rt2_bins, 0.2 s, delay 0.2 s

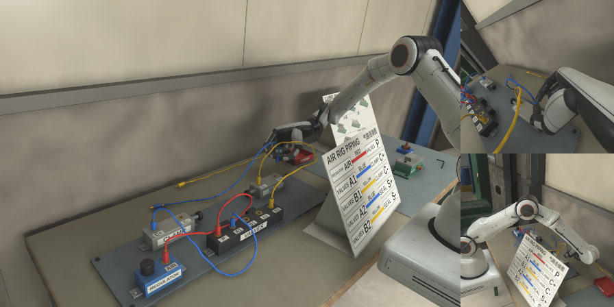R 669 -40 113, -28 70 -66, 94 35 -3, 0, tips 24 51 154, 26 81 156, 8 58 91, -14 58 83, -30 57 74. Base. Camera 2 839 627, 66 -63 -42, -67 -74 5

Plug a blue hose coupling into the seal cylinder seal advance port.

0 128 128 117 128 128 128 255 128 128 128 128 128 128 128 128 128 128 128 128 128 128 128 128 128 128
